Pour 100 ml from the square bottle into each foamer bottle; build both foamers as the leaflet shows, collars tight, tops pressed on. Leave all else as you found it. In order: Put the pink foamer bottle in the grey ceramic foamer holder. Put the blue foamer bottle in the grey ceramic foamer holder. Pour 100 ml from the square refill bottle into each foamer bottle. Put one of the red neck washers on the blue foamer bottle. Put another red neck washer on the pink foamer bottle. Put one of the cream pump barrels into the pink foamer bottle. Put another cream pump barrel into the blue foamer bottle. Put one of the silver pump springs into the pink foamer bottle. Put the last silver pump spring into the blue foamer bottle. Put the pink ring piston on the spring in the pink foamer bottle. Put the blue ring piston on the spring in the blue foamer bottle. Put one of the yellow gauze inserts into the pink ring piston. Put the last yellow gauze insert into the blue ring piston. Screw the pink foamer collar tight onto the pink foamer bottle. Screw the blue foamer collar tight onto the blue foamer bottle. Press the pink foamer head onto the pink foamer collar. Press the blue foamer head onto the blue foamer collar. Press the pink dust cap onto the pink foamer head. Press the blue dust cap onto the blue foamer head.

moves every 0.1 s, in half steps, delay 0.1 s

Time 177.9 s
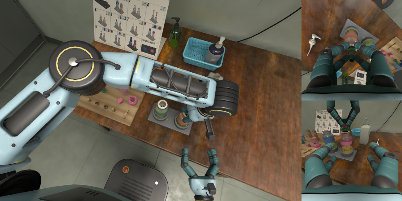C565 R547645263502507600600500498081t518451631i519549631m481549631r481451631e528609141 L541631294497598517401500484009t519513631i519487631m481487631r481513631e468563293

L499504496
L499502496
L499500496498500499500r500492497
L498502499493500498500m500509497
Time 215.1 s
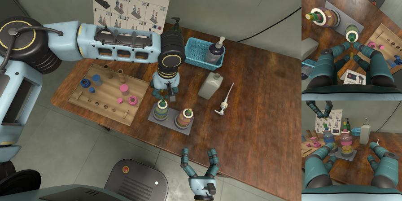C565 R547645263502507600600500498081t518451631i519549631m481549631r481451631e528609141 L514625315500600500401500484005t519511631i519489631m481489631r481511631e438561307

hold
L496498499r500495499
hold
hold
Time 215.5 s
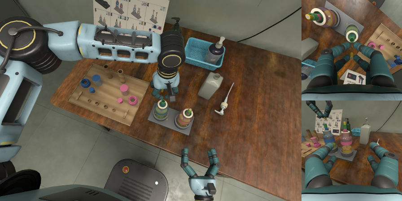C565 R547645263502507600600500498081t518451631i519549631m481549631r481451631e528609141 L514625315500600500401500484005t519511631i519489631m481489631r481511632e438561307

Lm500505499
hold
Lr500496498
Lm500505498
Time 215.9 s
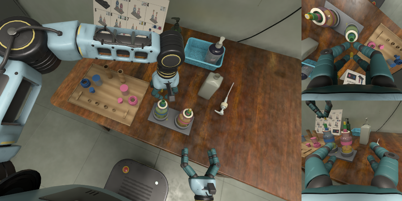C565 R547645263502507600600500498081t518451631i519549631m481549631r481451631e528609141 L513625315500600500401500484005t519511631i519489631m481489632r481511632e438561307

hold
L498500494504500501500
L500502487507500502500r500495497
L501504483511500501500
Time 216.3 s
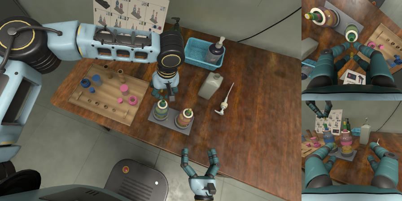C565 R547645263502507600600500498081t518451631i519549631m481549631r481451631e528609141 L513625315500600501401500484005t519511631i519489631m481490632r481511632e438561307

L501504483511500501500
L499504484513500500500
L500504485511500503500m500505497
L502504485511500503500
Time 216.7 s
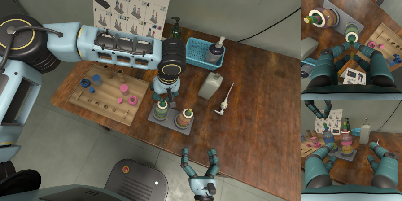C565 R547645263502507600600500498081t518451631i519549631m481549631r481451631e528609141 L514626312499600508401500484005t519511631i519489631m481489631r481511631e439559306

L502504485511500503500
L501504483513500500500
L501504483513500500500r500494499
L501504483511500501500
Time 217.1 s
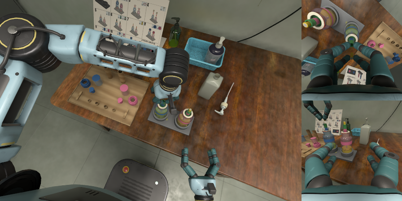C565 R547645263502507600600500498081t518451631i519549631m481549631r481451631e528609141 L514627310498599515401500484005t519511631i519489631m481489631r481511631e441558306

L499504484511500503500m500504499
L500504485511500503500
L502504485511500503500
L502504485511500501500e516486491
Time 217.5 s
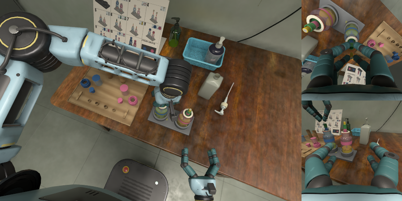C565 R547645263502507600600500498081t518451631i519549631m481549631r481451631e528609141 L515628308496598521401500484005t519511631i519489631m481489631r481510631e443557305

L501504483511500501500m500505498r500495498e516486491
L499504484513500500500m500506498
L500504485511500501500
L499506490509500502500
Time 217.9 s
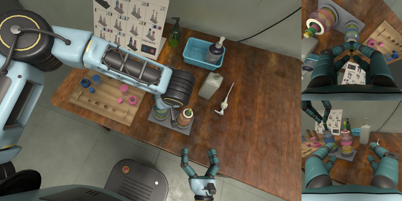C565 R547645263502507600600500498081t518451631i519549631m481549631r481451631e528609141 L515629305496596528401500484005t519511631i519489631m481489631r481510631e445555303

L500508492
L500508494
L498506494
Lm500506498
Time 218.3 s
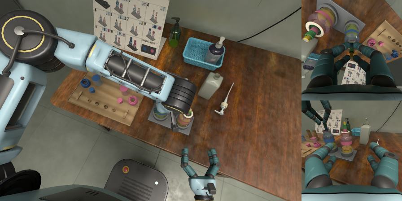C565 R547645263502507600600500498081t518451631i519549631m481549631r481451631e528609141 L515630304495595531401500484005t519511631i519489631m481489631r481510631e447555303

L497502497493500498500r500495497
L498502501482500497500
L497502505472500496500
L497502509467500495500r500495498
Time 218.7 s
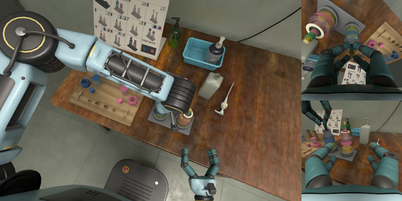C565 R547645263502507600600500498081t518451631i519549631m481549631r481451631e528609141 L515630304496597525401500484005t519511631i519489631m481489631r481511631e445557304

L497502511465500494500
L497502509465500494500
L497502505473500494500
L497502503484500496500
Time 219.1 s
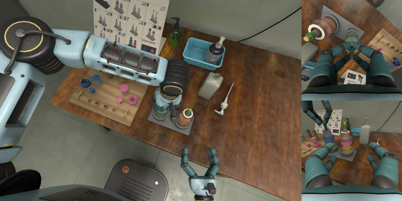C565 R547645263502507600600500498081t518451631i519549631m481549631r481451631e528609141 L515631305499600505401499484005t519511631i519489631m481489631r481511631e440562307

hold
hold
hold
R492512515 Lt500506500i500493500m500499499r500502499
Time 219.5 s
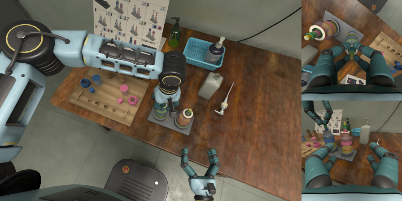C565 R547645263502507600600500498081t518451631i519549631m481549631r481451631e528609141 L515631306500600500401500484005t519511631i519489631m481489631r481511631e440563307

R483524534498500501500 Lm500498499r500503499
R476538553496500501500 Lt500505500m500497499r500504499
R471546563 Li500498500m500496500r500503500
R470548568494500500500 Lm500496501r500503501
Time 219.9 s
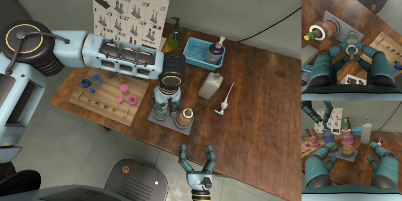C565 R544649269502508600600500498081t518451631i519549631m481549631r481451631e529617147 L515631306500600501401500484017t519516631i519483631m481487630r481514630e440563307

R473544569 Lm500496501
R481534567 Lr500502501
R488524564 L499494498
R495516560 L499474498
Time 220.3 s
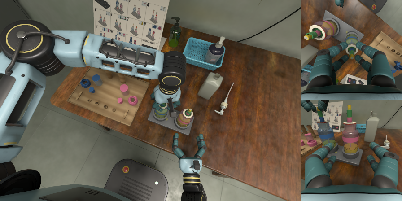C565 R540657281502509600600500498081t518451631i519549631m481549631r481451631e529627156 L515631306500600501401500484017t519517631i519483631m481483631r481516631e440563307

R497510559r500501500 L499448498
R500506554 L496422499e494462494
R500504548t500501500 L492412500t500501500i500499500m500499500r500501500
R501502537t500505500i500494500m500494500r500506500 L483426507500492500500
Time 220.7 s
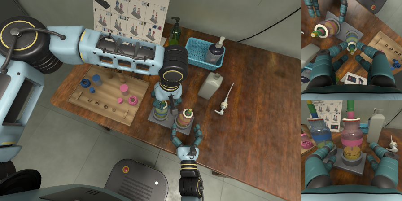C565 R540659292502510600600500498081t518451631i519549631m481549631r481451631e533633164 L515622306500600501401500484017t519517631i519483631m481483631r481517631e439558306

R500502529t500504500i500496500m500496500r500504500 L474454512500484500500t500503500i500497500m500497500r500503500
R499502525t500504500i500495500m500495500r500505500 L464490519500470500500i500497500r500503500
R499502523t500501500i500499500m500499500r500501500 L458518525501460502500t500504500i500495500m500496500r500505500
R498500515 L450544530499454502500t500503500
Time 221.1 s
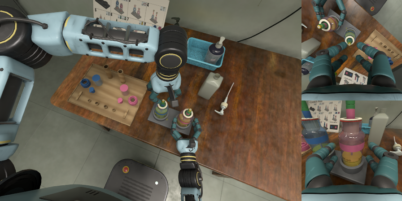C565 R540659297502510599600500498072t518456631i519545631m481545631r481455631e534635169 L511615308500600501404501474023t519520631i519480631m481480631r481519631e433556306

Rt500499500 L445560533498452501500t500505500i500495500m500495500r500505500
R498498501 L442570535500452500500i500497500e450522509
L440572535500450500500t500504500i500496500m500495500r500504500e452520506
L439572533500450500500t500503500r500503500
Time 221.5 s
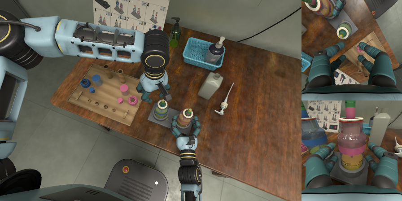C565 R540659299502510599600500498073t518455631i519544631m481544631r481456631e535636170 L502626314500600500415500448033t519525631i519476631m481476631r481524631e425560308

L440572535500450500500t500504500i500496500m500496500r500504500
L442572535500452500500m500497500
L442572535500452500500t500504500i500495500m500495500r500505500
L442572535502452499500
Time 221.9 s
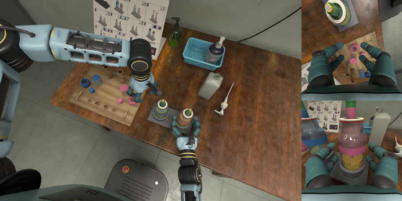C565 R540659299502510599600500498073t518455631i519544631m481544631r481456631e535636170 L492638320500600500434500425040t519529631i519472631m481472631r481528631e418565309

L441572533502452499500t500504500i500496500m500496500r500504500
L447574531502456499500
L458576525500462500500i500498500e483526499
L472572517500476500500
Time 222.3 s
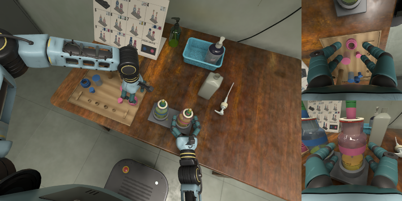C565 R540659299502510599600500498073t518455631i519544631m481544631r481456631e535636170 L482651326500600500457500410048t519533631i519468631m481468631r481532631e412570308

L486562508
L494540500
hold
hold
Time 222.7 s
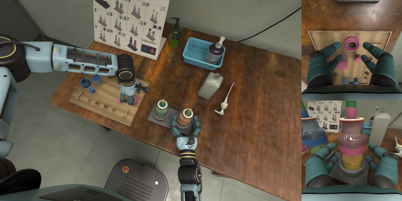C565 R540659299502510599600500498073t518455631i519544631m481544631r481456631e535636170 L479661328500600500464500407049t519533631i519467631m481467631r481532631e413574308

hold
hold
hold
hold
